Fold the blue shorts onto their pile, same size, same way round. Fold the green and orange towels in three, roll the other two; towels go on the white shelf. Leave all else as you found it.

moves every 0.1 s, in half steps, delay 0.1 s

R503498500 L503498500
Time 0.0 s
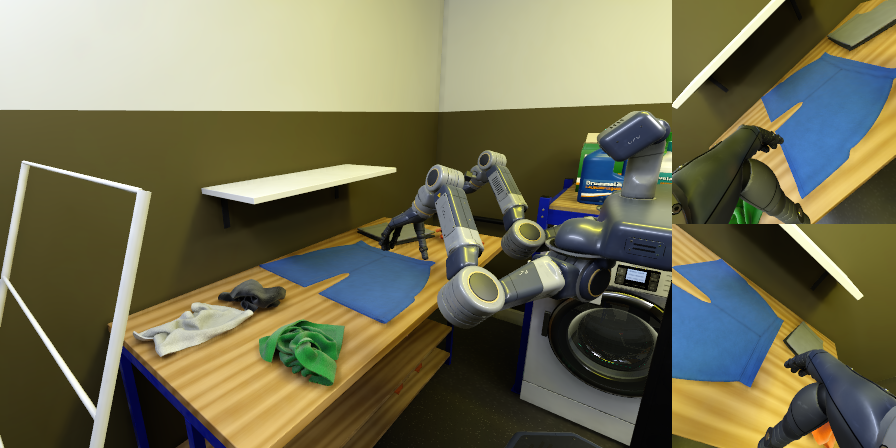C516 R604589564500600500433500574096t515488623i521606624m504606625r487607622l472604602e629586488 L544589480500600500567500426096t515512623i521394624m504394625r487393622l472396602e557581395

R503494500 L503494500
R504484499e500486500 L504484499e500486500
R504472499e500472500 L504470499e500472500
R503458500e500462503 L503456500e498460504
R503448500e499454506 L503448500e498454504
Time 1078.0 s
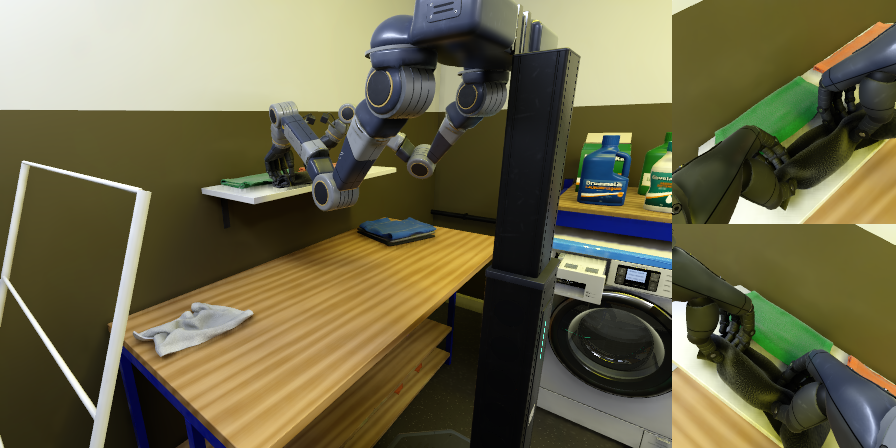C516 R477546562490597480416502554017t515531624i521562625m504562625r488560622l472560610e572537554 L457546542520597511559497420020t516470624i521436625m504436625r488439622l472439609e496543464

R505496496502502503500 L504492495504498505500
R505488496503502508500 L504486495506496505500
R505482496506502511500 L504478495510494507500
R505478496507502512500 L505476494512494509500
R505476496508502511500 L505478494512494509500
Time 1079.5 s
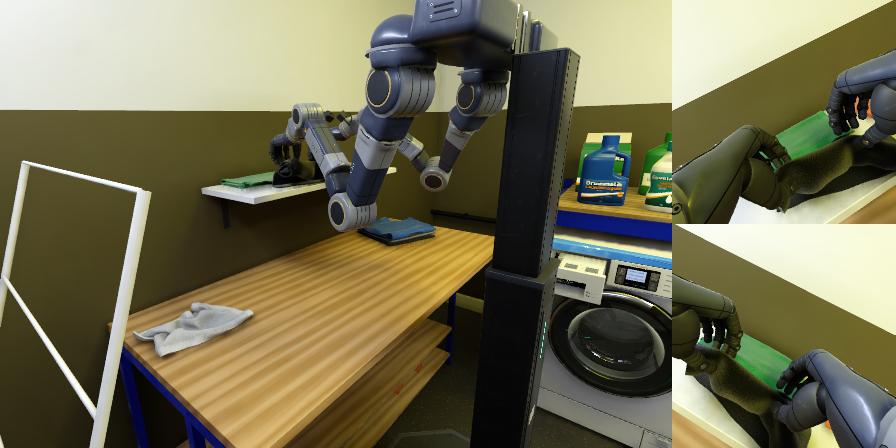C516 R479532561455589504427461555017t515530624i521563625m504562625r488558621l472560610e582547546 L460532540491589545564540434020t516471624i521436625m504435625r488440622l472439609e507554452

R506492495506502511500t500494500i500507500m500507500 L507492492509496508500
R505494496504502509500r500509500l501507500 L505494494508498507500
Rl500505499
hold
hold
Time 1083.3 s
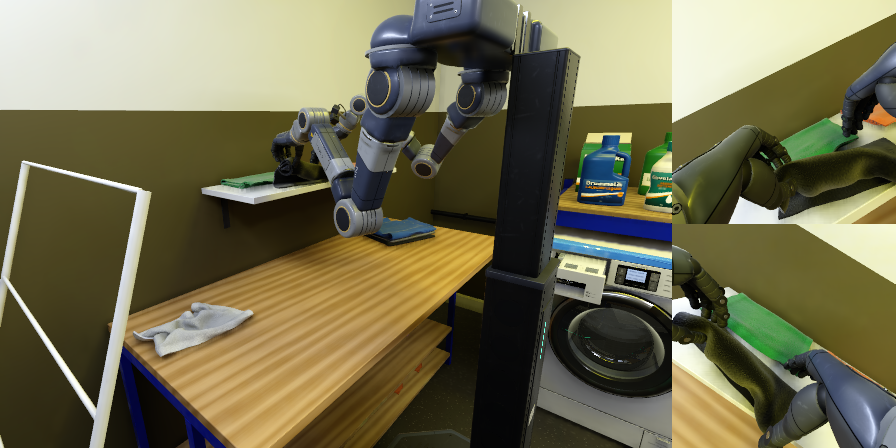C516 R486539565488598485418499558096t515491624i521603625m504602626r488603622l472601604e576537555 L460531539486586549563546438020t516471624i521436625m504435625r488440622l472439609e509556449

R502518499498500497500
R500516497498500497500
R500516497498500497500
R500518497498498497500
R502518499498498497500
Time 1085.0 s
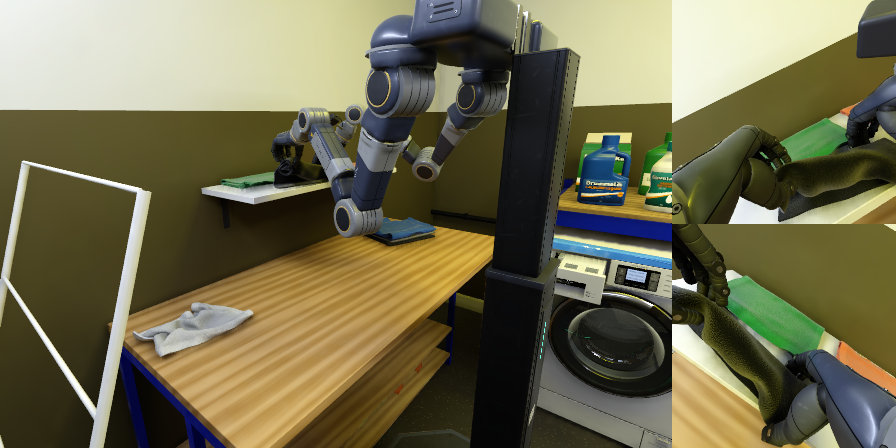C516 R486548566494598481418506557072t515504624i521590625m504591625r488592622l472597606e576539554 L460531539486586549563546438020t516471624i521436625m504435625r488440622l472439609e509556449

Rt500514500i500488500m500488500r500489500l500490503
R500498500t500512500i500489500m500488500r500488500l500489501
R500498500t500510500i500488500m500488500r500488500l500487500
R499498498t500509500i500488500m500488500r500488500l500489500
R499498498t500509500i500494500m500495500r500489500l500488500
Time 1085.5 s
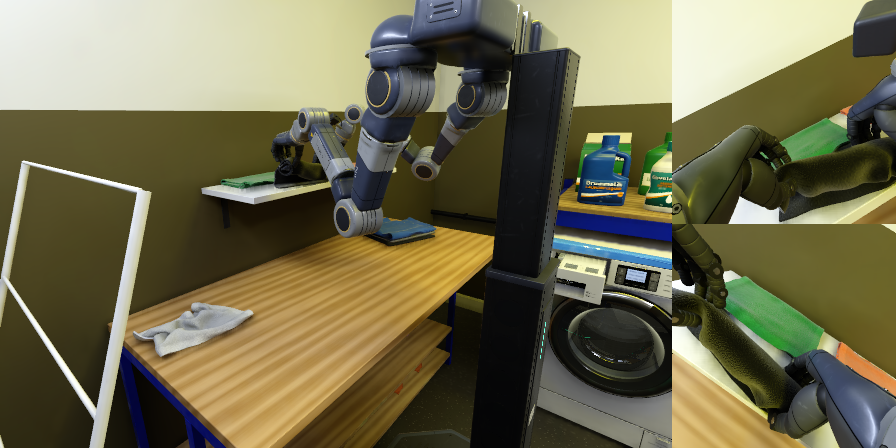C516 R486547566494598481418506557035t515521625i521571626m504571625r488573622l472578609e576538554 L460531539486586549563546438020t516471624i521436625m504435625r488440622l472439609e509556449

R499500498t500503500i500495500m500495500r500494500l500493500
R497500500t500505500m500496500r500496500l500495500
Rt500506498i500496499m500498499r500494500l500492500
R500498500t501518495i500491497m501496498r500494500l500492500
R500498500501500502500t502527491i499486496m501493498r500495499l500494500
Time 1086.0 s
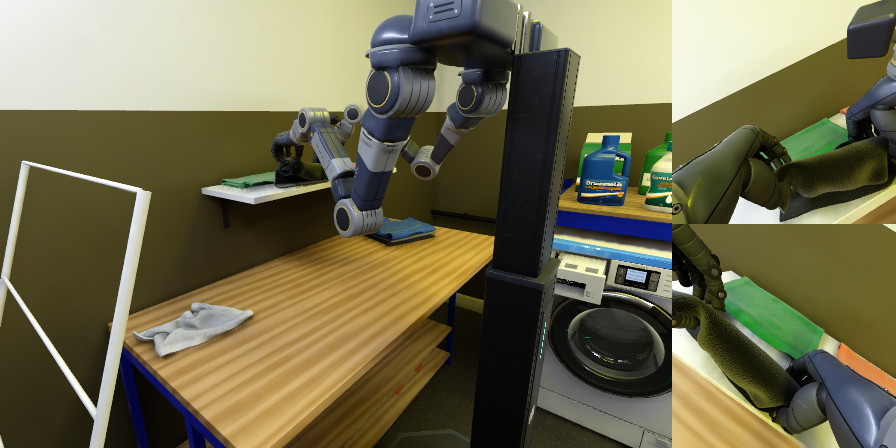C516 R485547566494598481418506557021t516528624i521563625m504565625r488562622l472565609e575538554 L460531539486586549563546438020t516471624i521436625m504435625r488440622l472439609e509556449

R498498501t502524491i499487496m500493498
Rm500494498l500498500
R499498498t501515495i500491497m500495499r500497500
R499498498t500509497i500493498m500497499l501498500
R498498501t500506499i500494499m500497500r500497500
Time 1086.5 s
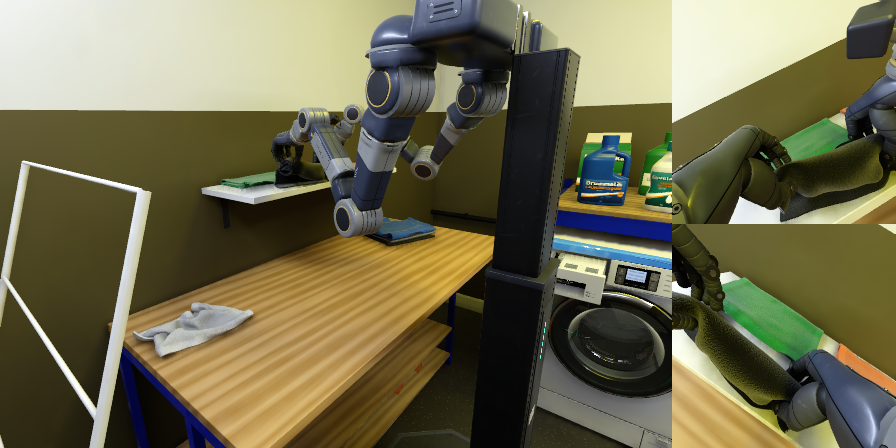C516 R484547567494598482418505557011t516535623i521561625m504562625r488559622l472560609e575538554 L460531539486586549563546438020t516471624i521436625m504435625r488440622l472439609e509556449

Rt499504499i500495499l500498500
R499498498t499503499i500496499r500497499
R499500498t499503499m500498499
R500500500t499502500i500497500l500499500
R500498500t499502500m500499500
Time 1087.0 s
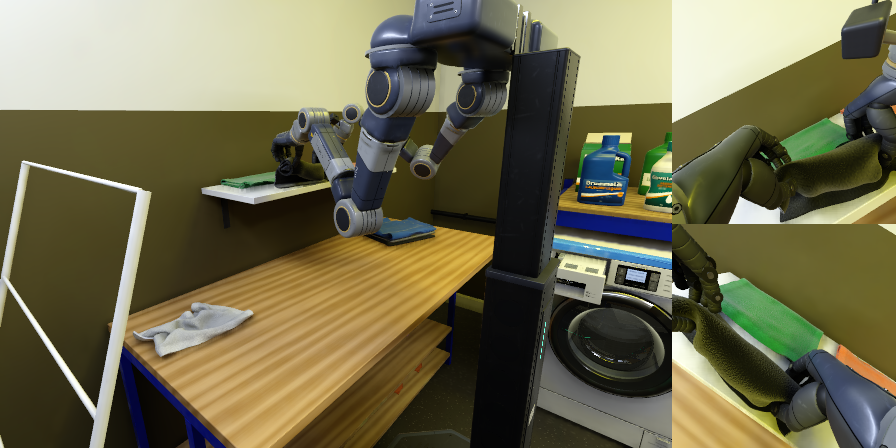C516 R484547567494598482418505557014t516532624i521561625m504561625r487556622l472558609e574537555 L460531539486586549563546438020t516471624i521436625m504435625r488440622l472439609e509556449

R497498500t499502500r500499500
Rr500498500
Rl500499500
hold
hold
R503494498502500503500
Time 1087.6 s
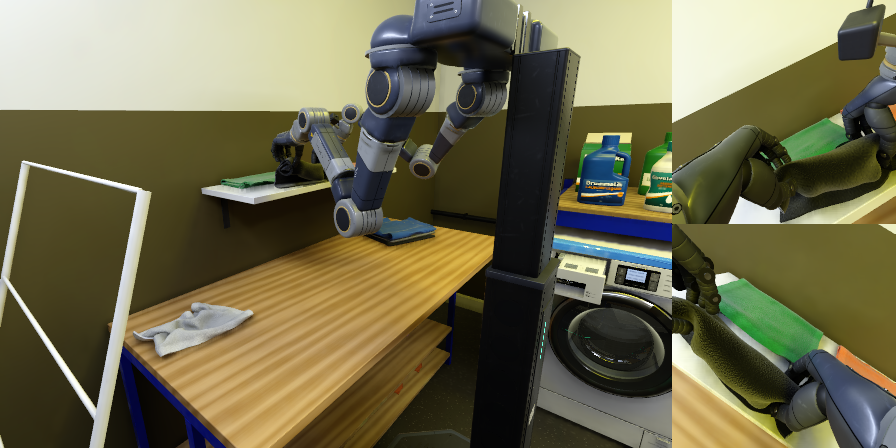C516 R483547568494598482418505557015t516530625i521560626m504561626r487555622l472556609e574537555 L460531539486586549563546438020t516471624i521436625m504435625r488440622l472439609e509556449

R503488498505502506500
R505482496507502510500 L503496498
R504478495508502514500e513506500
R504474495509504516500 L502496496
R506474495511504514500 L502496496
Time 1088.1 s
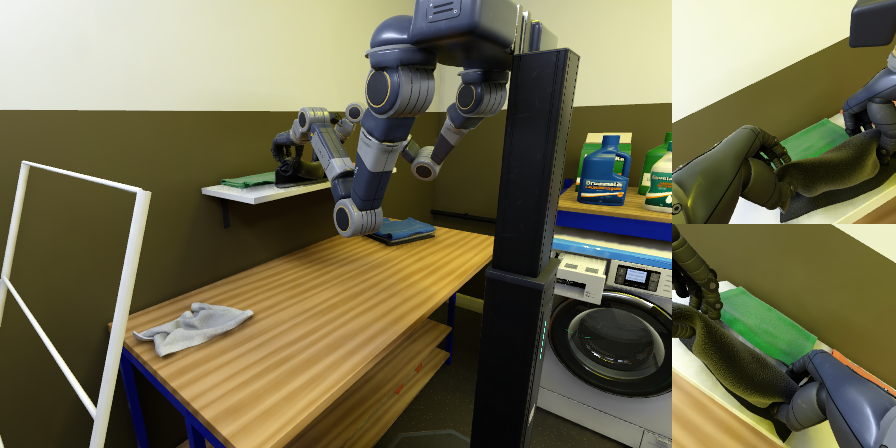C516 R483543568485598487419495558015t516531625i521560626m504561626r487555622l472556609e577539554 L461531539486586549563546438020t516471624i521436625m504435625r488440622l472439609e509556450

R505474494511504514500 L502494496
R505476494512504516500 L504494495501500502500
R507476492512504516500 L504494495
R508476491512504516500 L505496496501498502500
R508478491512502516500 L505494496
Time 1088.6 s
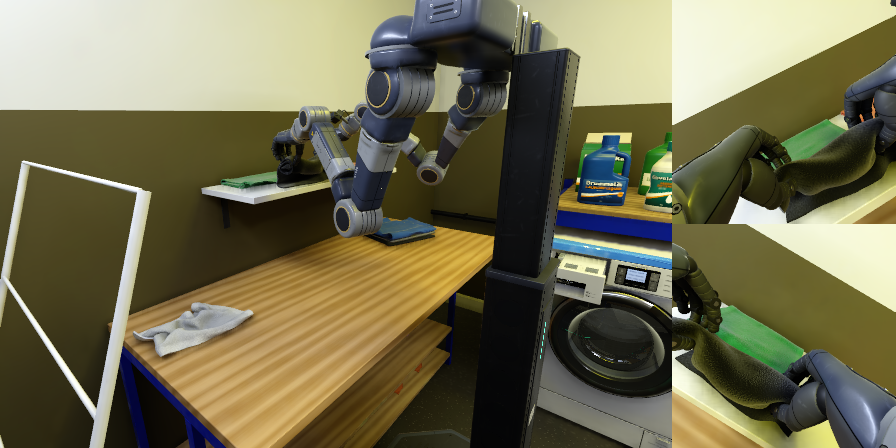C516 R484536567470595499423477560015t516531625i521560626m504561626r487555622l472556609e581544551 L461530538485586550563547438020t516471624i521436625m504435625r488440622l472439609e509556450

R508478491510502517500 L504494495501500502500
R508478491510504517500 L504494495
R508480491512504516500 L504494495503500500500
R508482491511504514500 L505492494
R508484491510504513500 L505492494
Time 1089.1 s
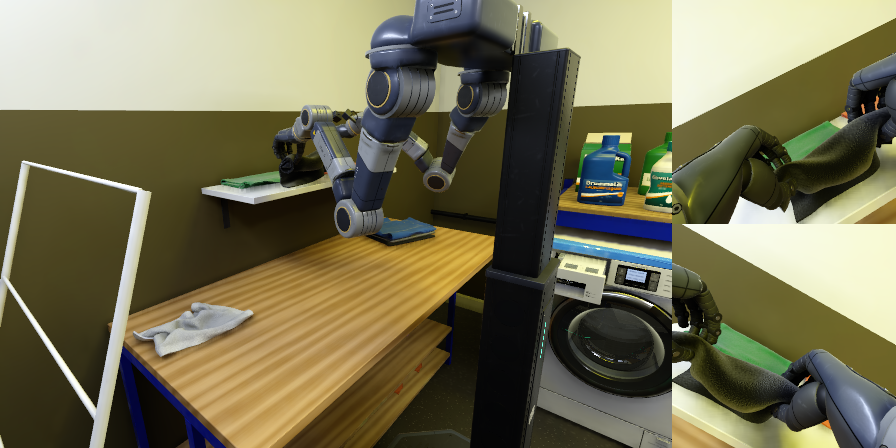C516 R485530566456589510430459559015t516531625i521560626m504561626r487555622l472556609e585549545 L462528538484585551563548439020t516471624i521436625m504435625r488440622l472439609e510556449

R507486492508502511500 L504494495501500502500
R506488495506502508500
L503498498
R502498496501500502500
hold
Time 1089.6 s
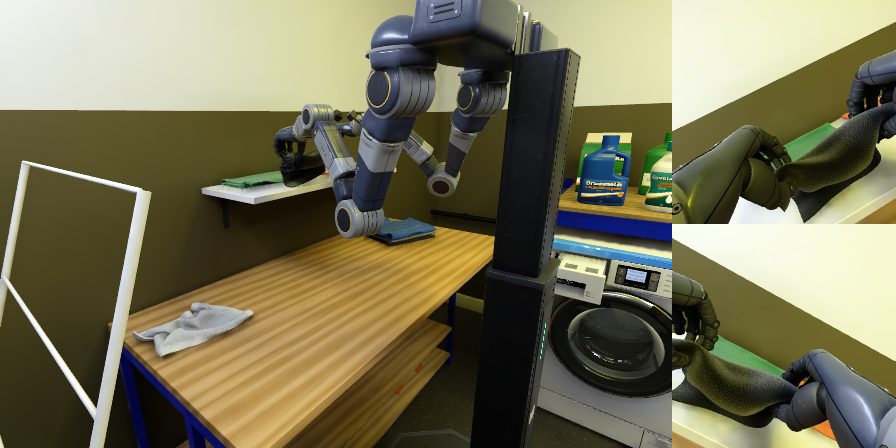C516 R486527565450585516435451558015t516531625i521560626m504561626r487555622l472556609e587551543 L462527537484584551563549439020t516471624i521436625m504435625r488440622l472439609e510557449

hold
hold
hold
L500498497
L499498496
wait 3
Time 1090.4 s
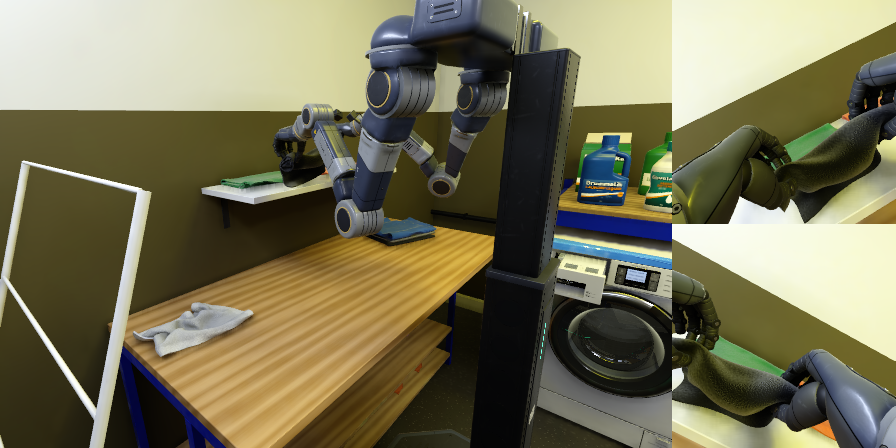C516 R486528565450585516435451558015t516531625i521560626m504561626r487555622l472556609e587551542 L462527537484584551563549439020t516471624i521436625m504435625r488440622l472439609e510556449

R505496496 L505496494
R510492493 L508492491i500499500r500498500l500497500
R514488489 L513488488t499500500r500495500l500495500
R519488489 L515488484r500495500l500495500
R519490486 L517492483
R521494482e511504494 L519494481
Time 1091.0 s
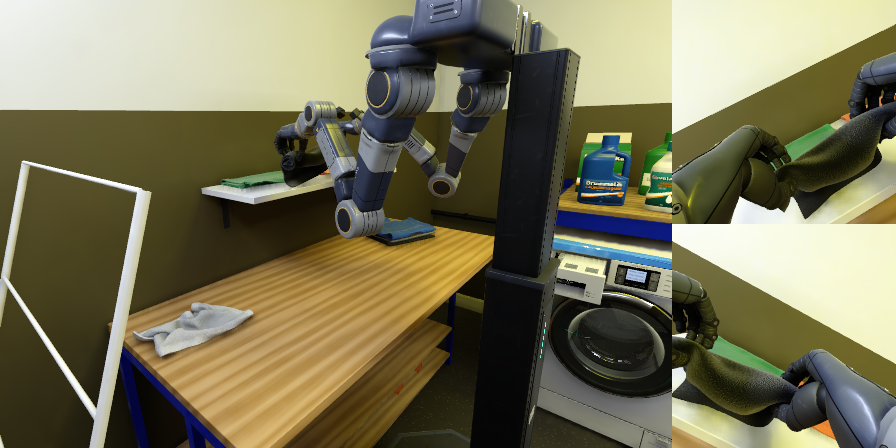C516 R490525563449585516435451558015t516531625i521560626m504561626r487555622l472556609e588552542 L465525534484584551563549439021t515471624i521435625m504435625r488435622l472434609e511557448

R523498481501500502500e516508488 L522498479501498502500
R525502479e517514480 L525502477
R523502478502500503500e515516476 L525502477501500502500
R522502479 L522502479504500502500
R519504481501502502500 L520504483
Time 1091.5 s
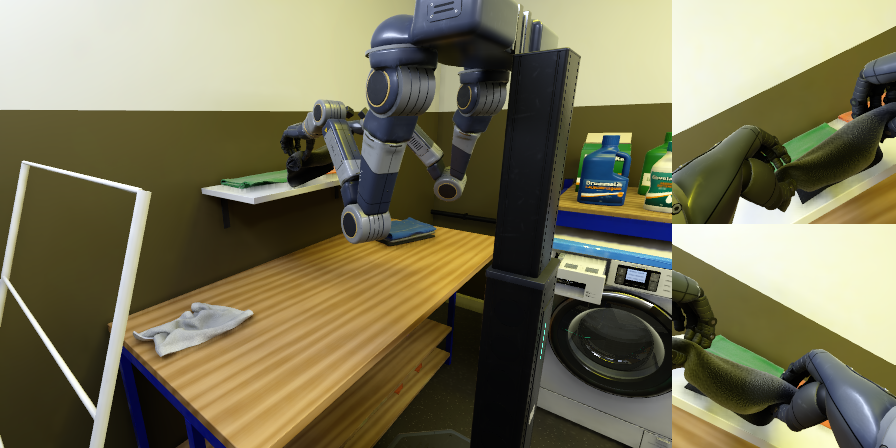C516 R496526558448584517436449557015t516531625i521560626m504561626r487555622l472556609e592555536 L471525529482583552563551441021t515471624i521435625m504435625r488435622l472433609e515560443

R516506485501502502500 L516504485501500502500
R513508488501500502500 L512508489501500502500
R510510490 L510512490t500500501
R508516491501500502500 L510516490501500502500
R508520491 L508518491
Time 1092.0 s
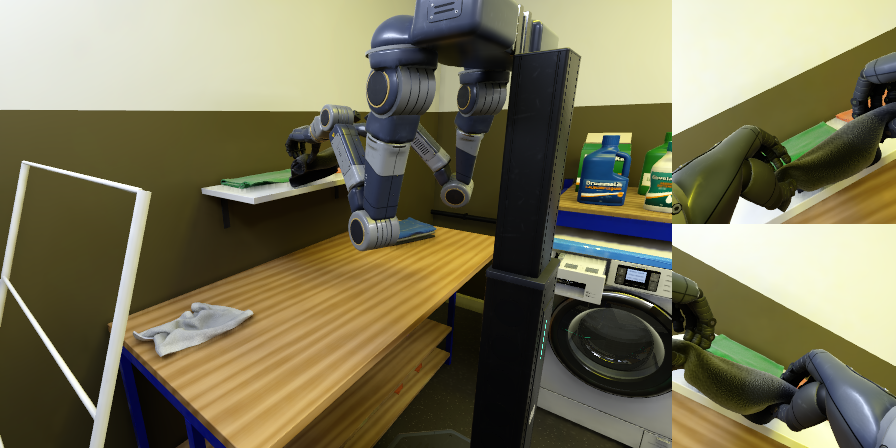C516 R499528555447583518437447557015t516531625i521560626m504561626r487555622l472556609e595559528 L474528526481582554562552442022t515472625i521435625m504435625r488435622l472433609e519561437

R508524491501500502500 L508524491501498502500
R508526491502500503500 L507528492503498500500t500500499
R507528492 L505530494503500500500
R504528495 L504528495501500502500
R503524498501502502500 L502524496
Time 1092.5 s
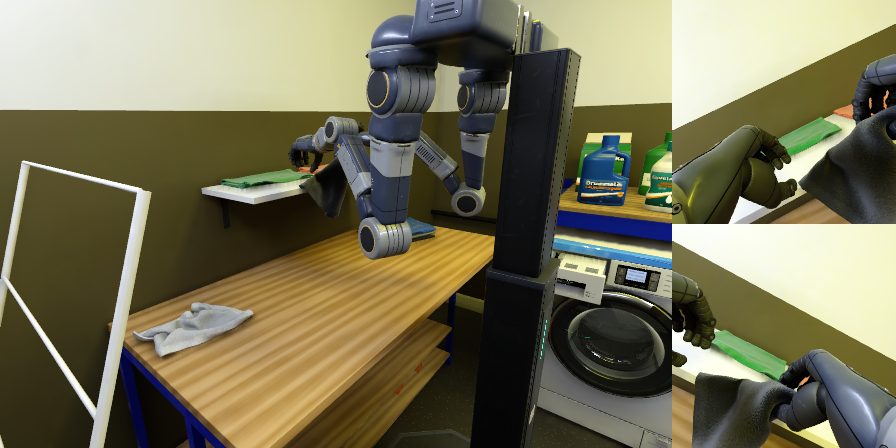C516 R501535553445582519438446556015t515530625i521560626m504561626r487555622l472556609e600563513 L476535525480581555562554443022t515471624i521435625m504435625r488435622l472433609e524563429

R502518499 L502518499501500502500
R500510497 L502508499
hold
hold
hold
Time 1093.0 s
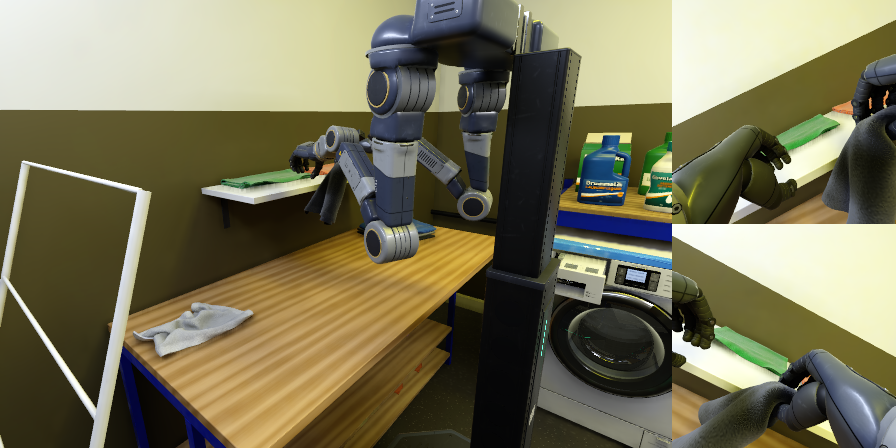C516 R500539553445581520439445557015t515530625i521560626m504561626r487555622l472556609e600563507 L476538525479581555561555443022t515472624i521435625m504435625r488435622l472433609e525563426

hold
hold
hold
hold
hold
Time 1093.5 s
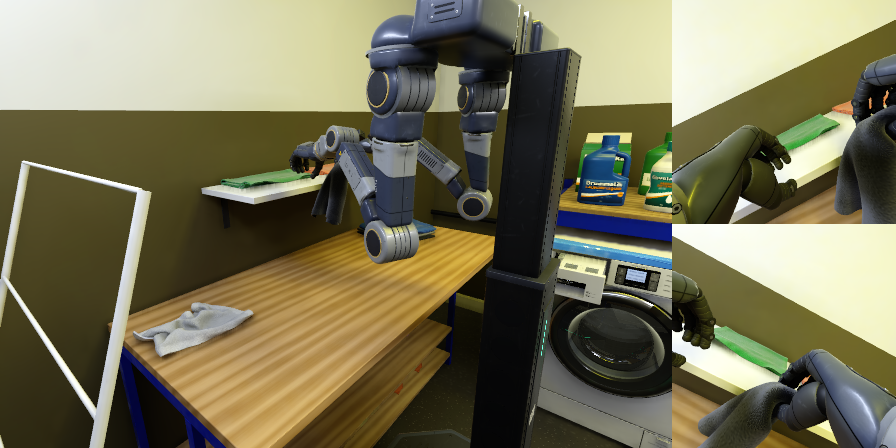C516 R501539553445581520439445557015t515530625i521560626m504561626r487555622l472556609e600563507 L476538525479581555561555443022t515472624i521435625m504435625r488435622l472433609e525563426

hold
hold
hold
hold
hold
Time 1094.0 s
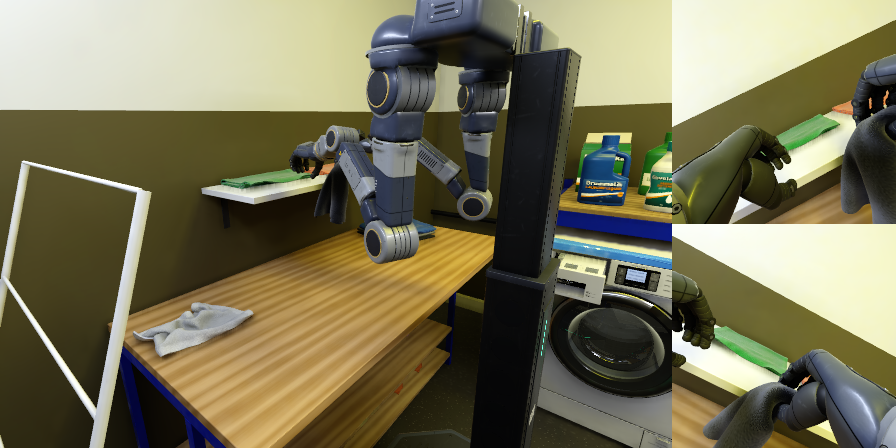C516 R501539553445581520439445557015t515530625i521560626m504561626r487555622l472556609e600563507 L476538525479581555561555443022t515472624i521435625m504435625r488435622l472433609e525563426

hold
hold
hold
hold
hold
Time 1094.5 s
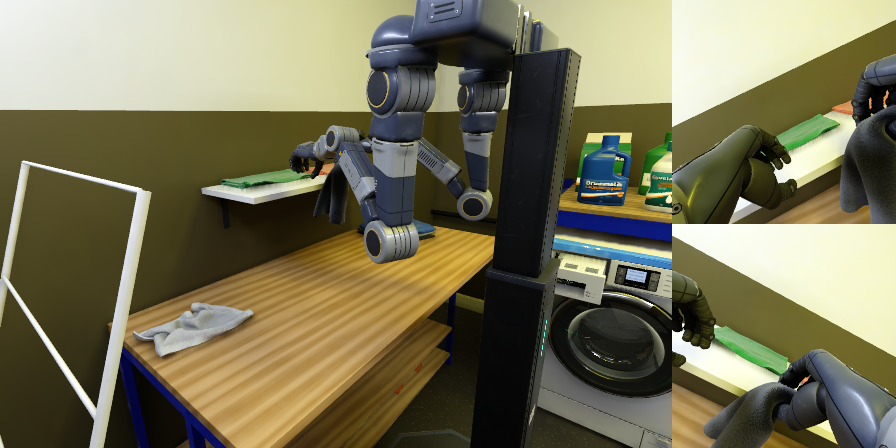C516 R501539553445581520439445557015t515530625i521560626m504561626r487555622l472556609e600563507 L476538525479581555561555443022t515472624i521435625m504435625r488435622l472433609e525563426

hold
hold
hold
hold
hold
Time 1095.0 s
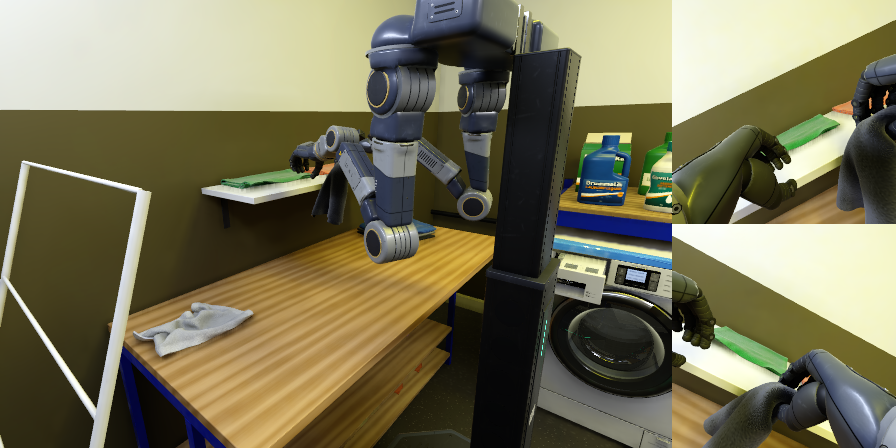C516 R501539553445581520439445557015t515530625i521560626m504561626r487555622l472556609e600563507 L476538525479581555561555443022t515472624i521435625m504435625r488435622l472433609e525563426

hold
hold
hold
hold
hold
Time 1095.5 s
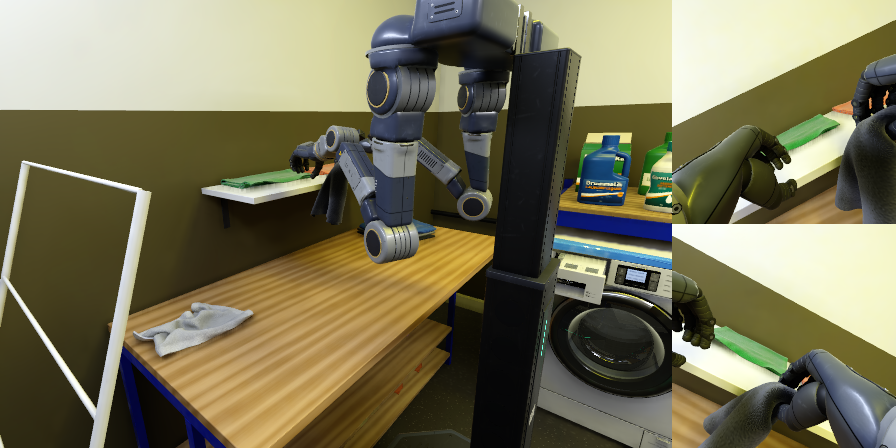C516 R501539553445581520439445557015t515530625i521560626m504561626r487555622l472556609e600563507 L476538525479581555561555443022t515472624i521435625m504435625r488435622l472433609e525563426

hold
hold
hold
hold
hold
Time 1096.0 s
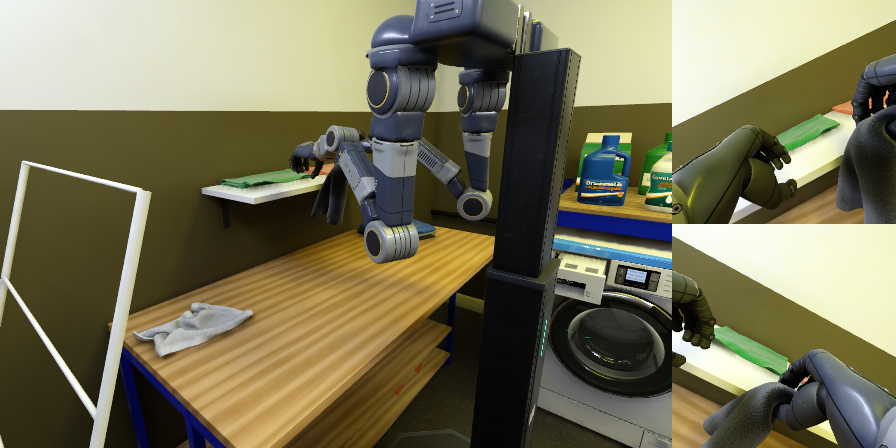C516 R501539553445581520439445557015t515530625i521560626m504561626r487555622l472556609e600563507 L476538525479581555561555443022t515472624i521435625m504435625r488435622l472433609e525563426

hold
hold
hold
hold
hold
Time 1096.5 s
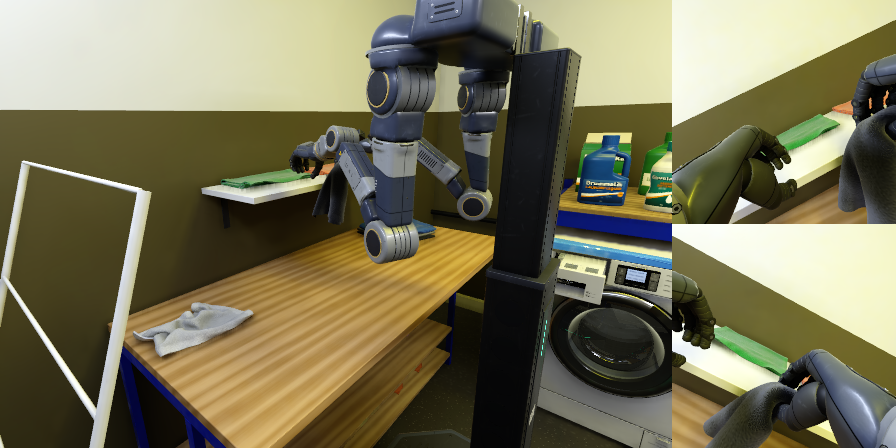C516 R501539553445581520439445557015t515530625i521560626m504561626r487555622l472556609e600563507 L476538525479581555561555443022t515472624i521435625m504435625r488435622l472433609e525563426

hold
hold
hold
hold
hold
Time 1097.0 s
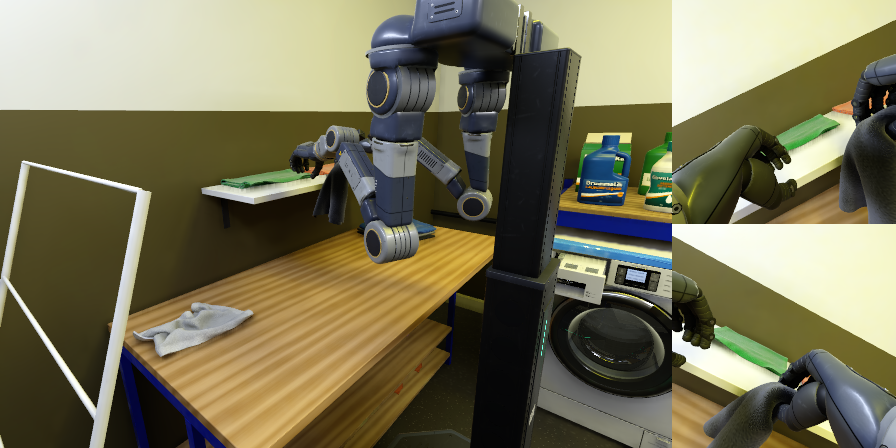C516 R501539553445581520439445557015t515530625i521560626m504561626r487555622l472556609e600563507 L476538525479581555561555443022t515472624i521435625m504435625r488435622l472433609e525563426

hold
hold
hold
hold
hold
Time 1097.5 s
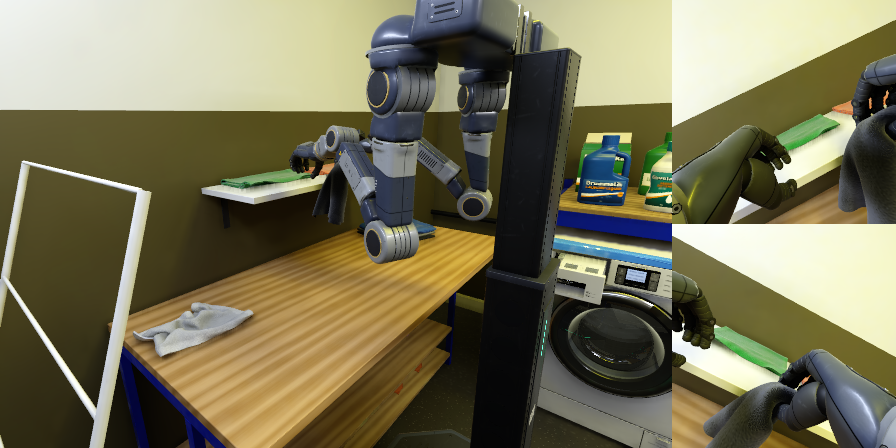C516 R501539553445581520439445557015t515530625i521560626m504561626r487555622l472556609e600563507 L476538525479581555561555443022t515472624i521435625m504435625r488435622l472433609e525563426

L504502492504500495500t500505500i500494500m500494500r500494500l501494500
L506506488506502488500t500514500i500486500m500486500r500486500l500485500
L507510482510502483500t500521500i500479500m500479500r500479500l499479500
L509512478513502480500t500518500i500483500m500483500r500483500l501485500
L511516477513504478500
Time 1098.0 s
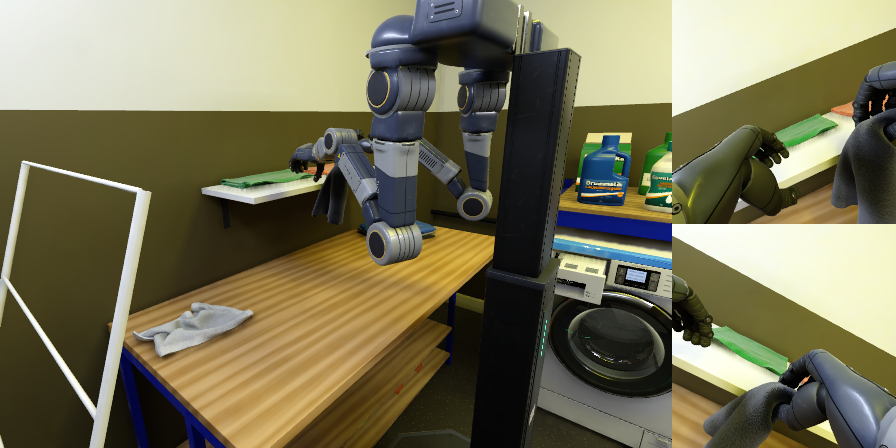C516 R500539553445581520439445557015t515530625i521560626m504561626r487555622l472556609e600563507 L477540522488579560566552445056t515488624i521417625m504417625r488417622l471413610e528563422

L511518477514504475500l501497499
L510518480514504475500
L509518481514504475500
L507520482515504474500
L506520485515504474500
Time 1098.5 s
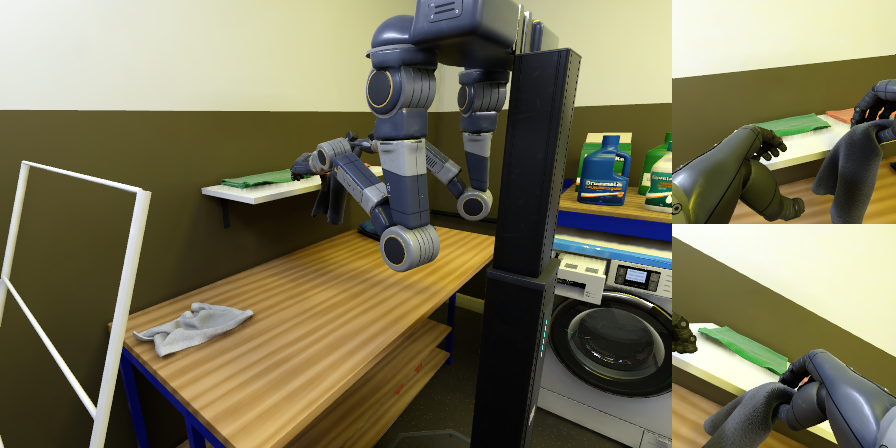C516 R501539553445581520439445557015t515530625i521560626m504561626r487555622l472556609e600563507 L480545517509571570575541449069t515495624i521412625m504412625r488411622l473409608e535563414

L506522488514504475500
L504522489514504475500
L506522491515504474500
L502524493515504474500
L501524494515504476500
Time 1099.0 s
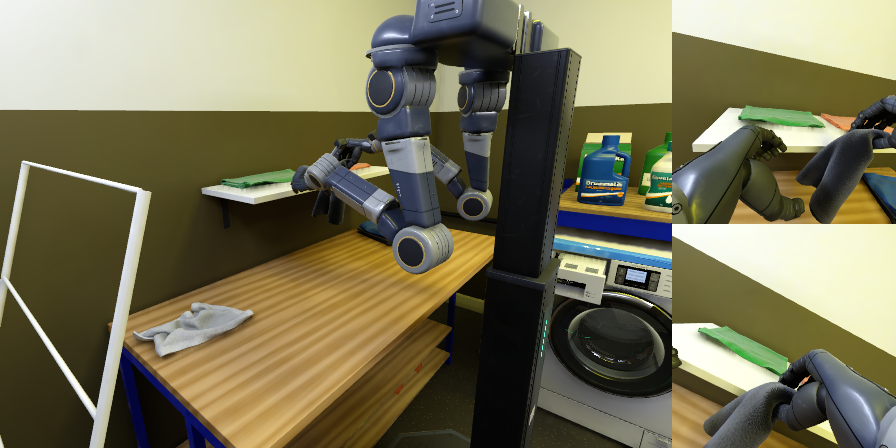C516 R500539553445581520439445557015t515530625i521560626m504561626r487555622l472556609e600563507 L482551515528556578582528451069t515495624i521412625m504412625r488411622l473409608e539561410

L499524498516506478500
L500528500519508479500
L498530501520508480500
L498530504520508480500
L499530506522510479500
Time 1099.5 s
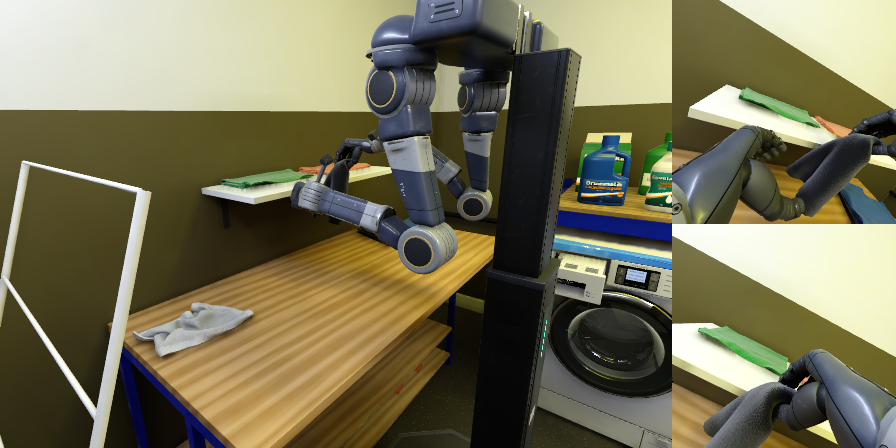C516 R500539553445581520439445557015t515530625i521560626m504561626r487555622l472556609e600563507 L482558515543535583584519449069t515495624i521412625m504412625r488411622l473409608e540561410

L500532507522510479500
L500532507520508480500
L500530510520508480500
L501528512520508480500
L502526513520508480500
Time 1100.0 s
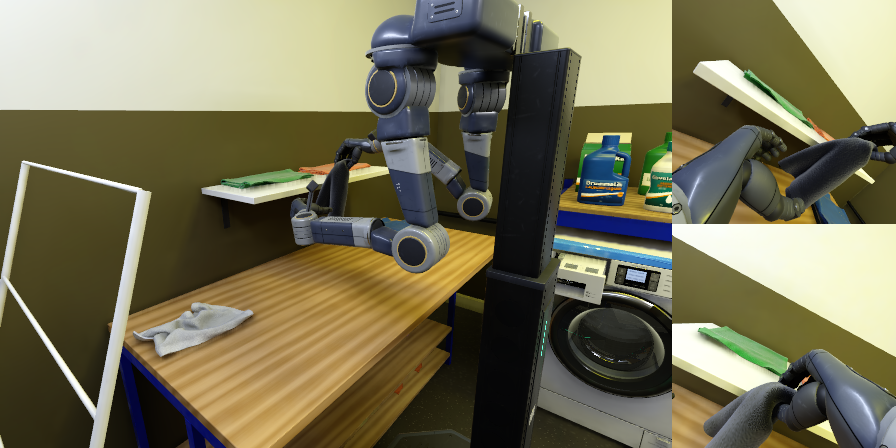C516 R500539553445581520439445557015t515530625i521560626m504561626r487555622l472556609e600563507 L482566518554508584582513445069t515495624i521412625m504412625r488411622l473409608e536563415

L502522513520508480500
L505516516517508483500
L510512520515506486500
L516510525511506492500
L520508530508504494500
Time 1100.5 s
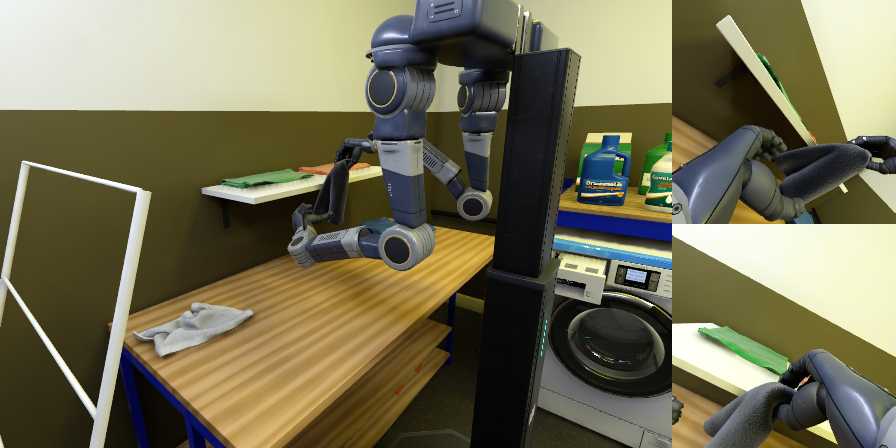C516 R500539553445581520439445557015t515530625i521560626m504561626r487555622l472556609e600563507 L483571523560486579580510441069t515495624i521412625m504412625r488411622l473409608e531563420

L519504529506502495500
L515502521503502498500
L509502508500502497500
L504500502
L502498499500500500500
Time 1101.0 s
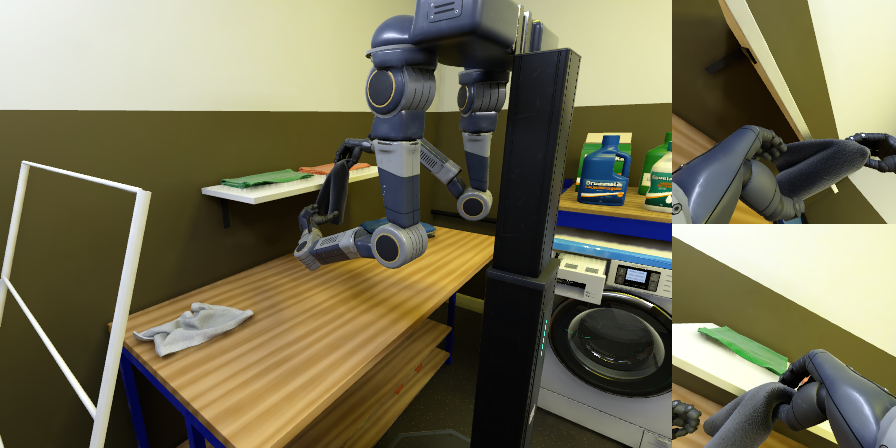C516 R501539553445581520439445557015t515530625i521560626m504561626r487555622l472556609e600563507 L486572529561480577579509440069t515495624i521412625m504412625r488411622l473409608e529563422

hold
hold
hold
hold
L504500502
L508500507
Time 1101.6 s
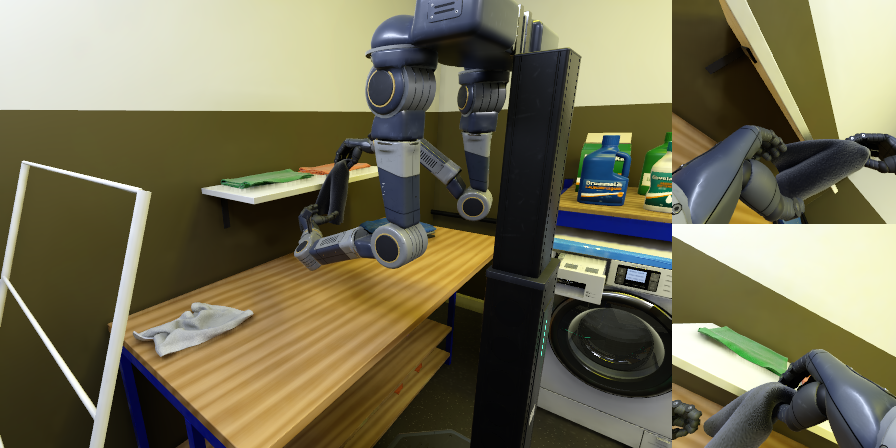C516 R500539553445581520439445557015t515530625i521560626m504561626r487555622l472556609e600563507 L487572529561481577579509440069t515495624i521412625m504412625r488411622l473409608e529563422

L513500510
L515500514
L515500516
L515500516
L516502515
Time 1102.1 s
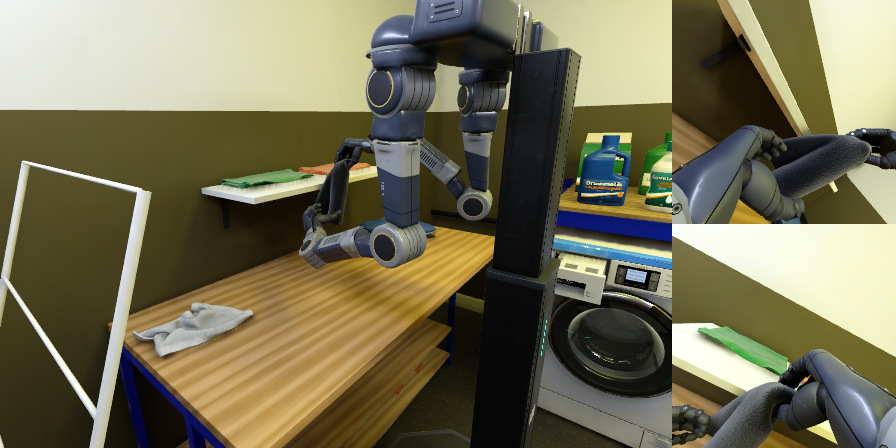C516 R501539553445581520439445557015t515530625i521560626m504561626r487555622l472556609e600563507 L490572533561481577579509440069t515495624i521412625m504412625r488411622l473409608e528563423

L517502517
L517500517
L516500518
L516502518
L517502517
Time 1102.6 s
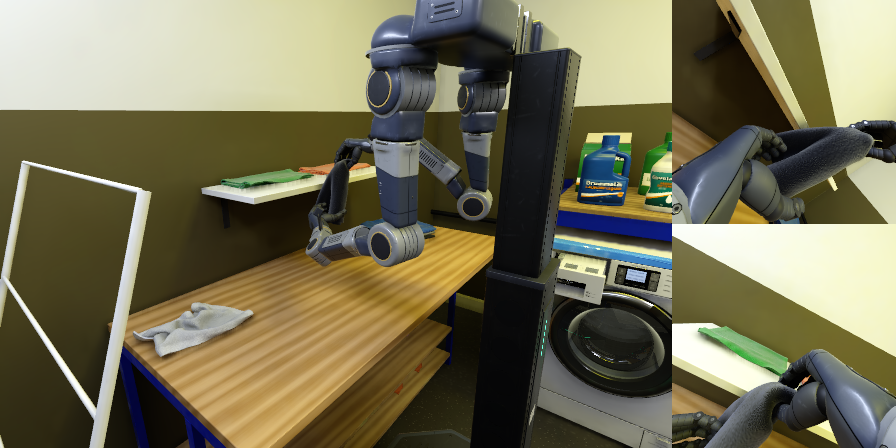C516 R501539553445581520439445557015t515530625i521560626m504561626r487555622l472556609e600563507 L494573539561481577579509440069t515495624i521412625m504412625r488411622l473409608e527563424

L517500517
L517500517
L514502515
L512502513
L511498512
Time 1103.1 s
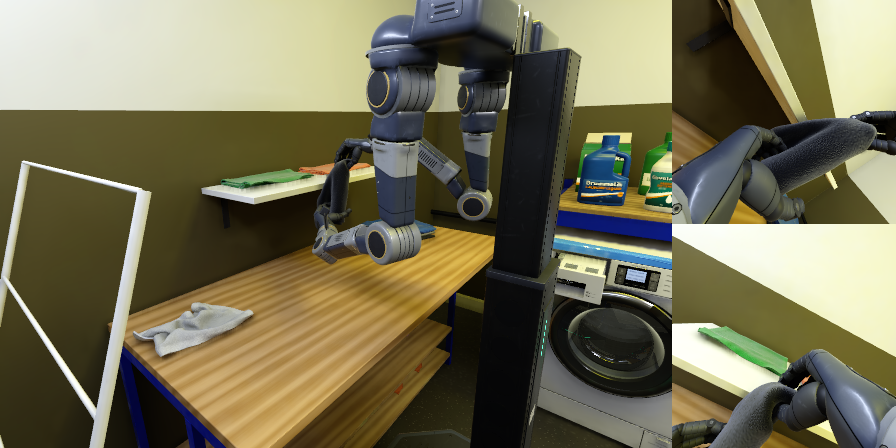C516 R501539553445581520439445557015t515530625i521560626m504561626r487555622l472556609e600563507 L498573543561481577579509440069t515495624i521412625m504412625r488411622l473409608e526563426

L509498508
hold
hold
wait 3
Lt500498500i500501500m500501500l500501500
Lt500490500i500510500m500509500r500508500l500509501
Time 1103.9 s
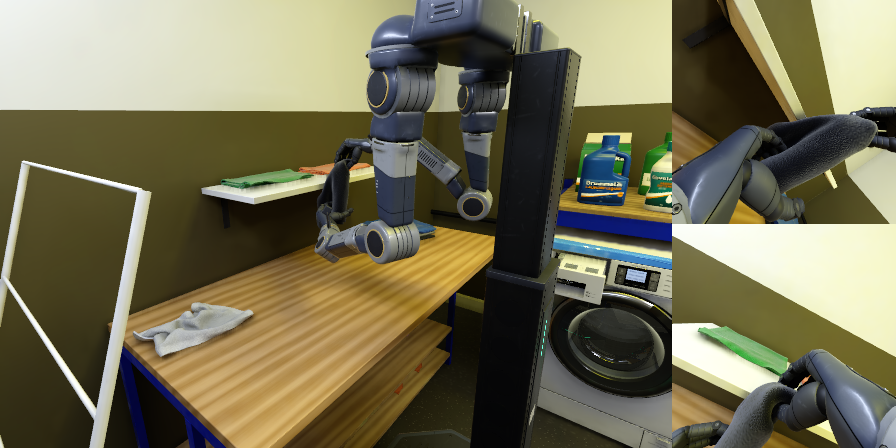C516 R501539553445581520439445557015t515530625i521560626m504561626r487555622l472556609e600563507 L499573545561481577579509440069t515495624i521412625m504412625r488411622l473409609e526563427

Lt500487500i500513500m500512500r500511500l500513501
L503500500t500488500i500512500m500512500r500511500l500512500
Lt500490500i500512500m500512500r500512500l500510500
L502498499t500491500i500512500m500512500r500513500l500510500
Lt500491500i500510500m500511500r500512499l500510500
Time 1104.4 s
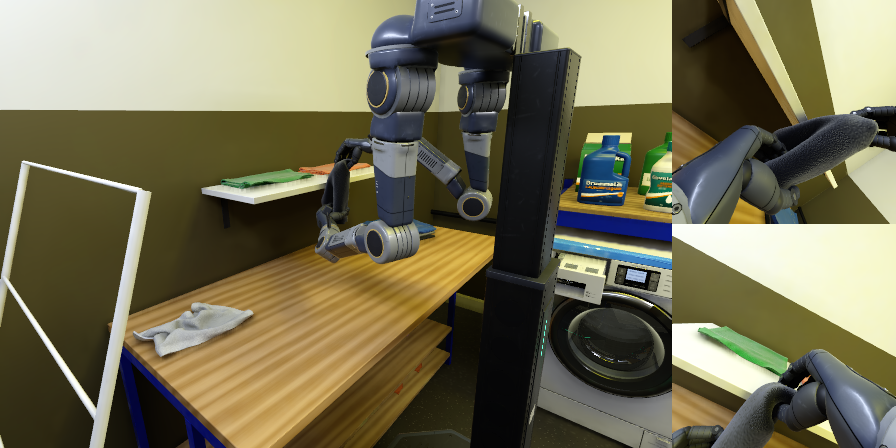C516 R501539553445581520439445557015t515530625i521560626m504561626r487555622l472556609e600563507 L499573545561481577579509440032t515478624i521432625m504431625r488430622l473428610e525563427

Lt500491500m500505500r500506499l500505500
Lt500496500m500503500r500503500l500504500
Lm501500500r500502500
Lt501490497i500507498m501504499r500507500l500507500
Lt502479493i499512496m500507498
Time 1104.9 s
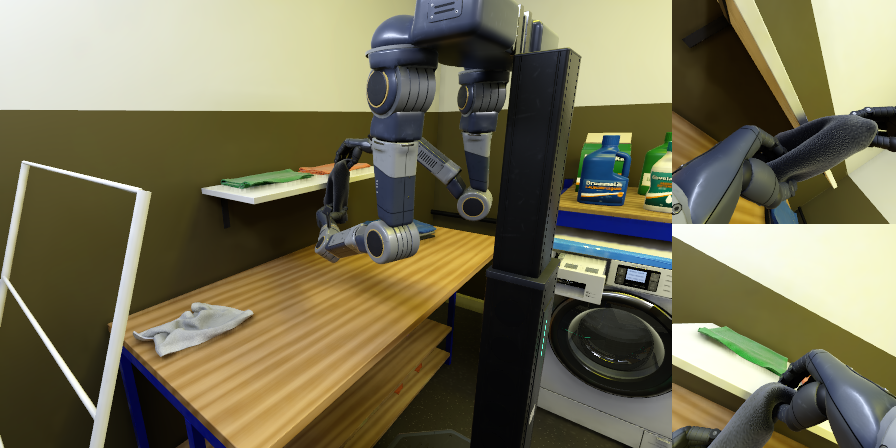C516 R501539553445581520439445557015t515530625i521560626m504561626r487555622l472556609e600563507 L499573545561481577579509440017t515470624i521438625m504437625r488439622l472437610e525563427

Lt503475491i499514495m500508497r500505500l500505500
Lt502482493i499511496
Lt502486495i500510497m500505498r500502500l500502500
Lt501490497i500508498m500504499r500503500
L504498499t501494498i500506499
Lt500496499i500505499m500503499l500501500
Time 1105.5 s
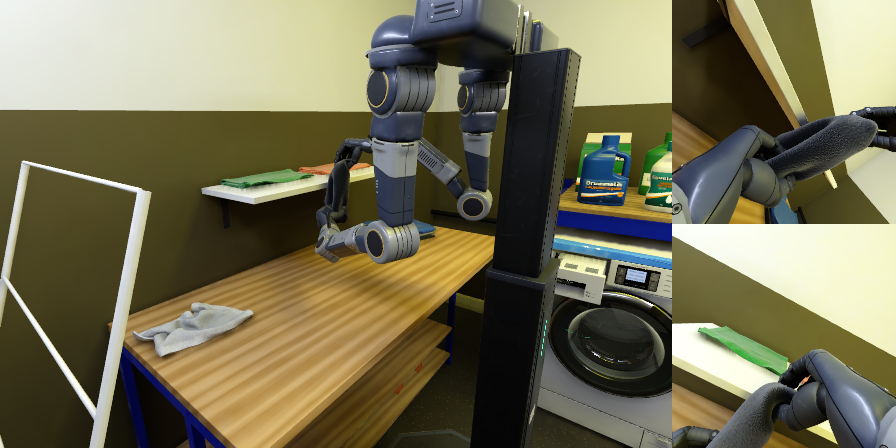C516 R501539553445581520439445557015t515530625i521560626m504561626r487555622l472556609e600563507 L500573545561481577579509440011t515466623i521440625m504440625r487444622l472443610e526563427

Lt500497499r500502499
L502500499t500498500i500504499m500502500l500501500
Lt500498500i500503500
Lt500498500
L502498499r500502500l500501500
hold
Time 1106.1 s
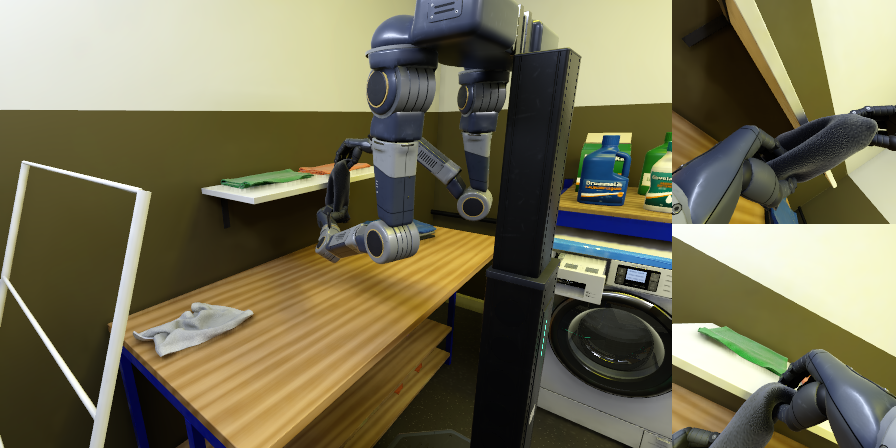C516 R501539553445581520439445557015t515530625i521560626m504561626r487555622l472556609e600563507 L500573545561481577579509440014t516469624i521440626m504440626r487446622l472444610e525563427

L503498500l500501500
hold
Lt499497499
hold
L502498499
Lt499498500
hold
L503500500
Lr500501500l500501500
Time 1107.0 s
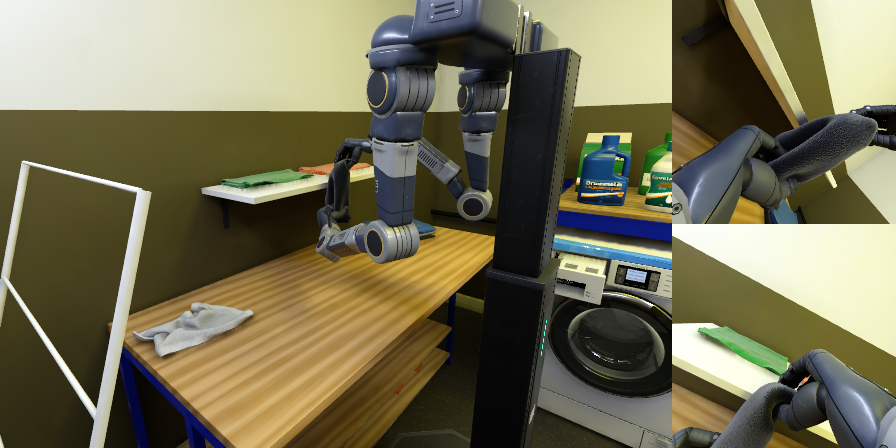C516 R501539553445581520439445557015t515530625i521560626m504561626r487555622l472556609e600563507 L500573546561481577579509440015t516470625i521441626m504441626r487446622l472445610e525563427

hold
Lm500502499
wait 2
L498496494498500504500
L494494489493498508500
L493494483489496508500
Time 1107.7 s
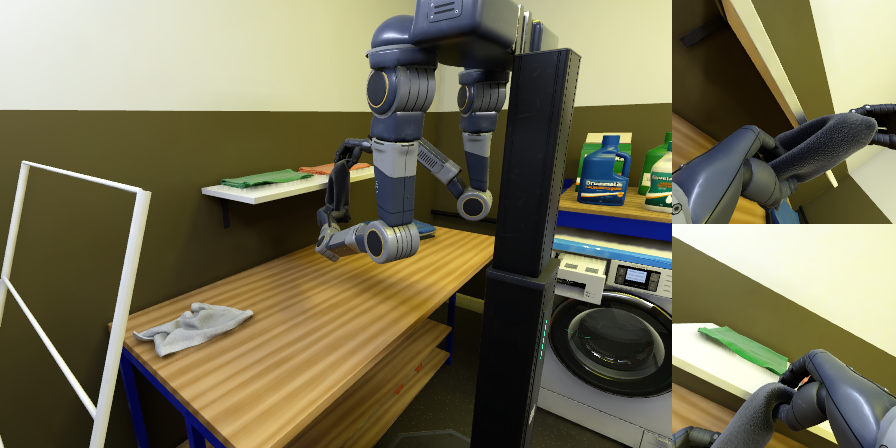C516 R501539553445581520439445557015t515530625i521560626m504561626r487555622l472556609e600563507 L499573545561484578579510440014t516470625i521441626m503441625r487447622l472446610e526563426

L493492480486496511500
L489488478485496514500
L489486478485496514500
L487488480484496515500t500497499
L487488480484496515500
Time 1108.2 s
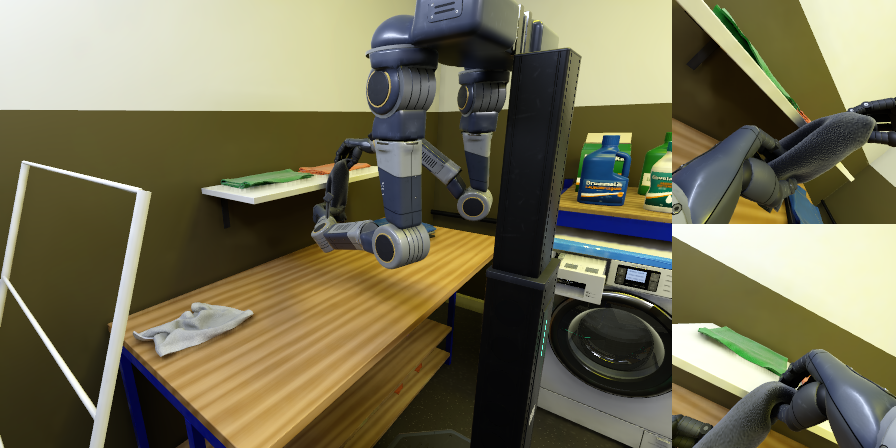C516 R501539553445581520439445557015t515530625i521560626m504561626r487555622l472556609e600563507 L496571540559503581580511441014t516470625i521441626m503441625r487447622l472446610e530563419

L489486481484496515500
L489486481484496515500
L489484481485494516500
L491484482486492518500
L493484483486494518500
